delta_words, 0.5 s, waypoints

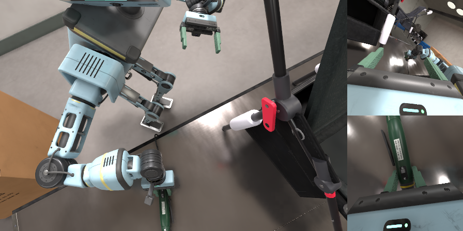R -141 805 -7, 3 91 -41, -100 0 -8, 37. L 27 546 455, 3 7 -100, -93 -36 -5, 110. Camera 834, -12 93 36, 99 13 0

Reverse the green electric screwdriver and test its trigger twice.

R left 1 up 85 away 61 tipaway 5 ccw 13 close 15 L away 1
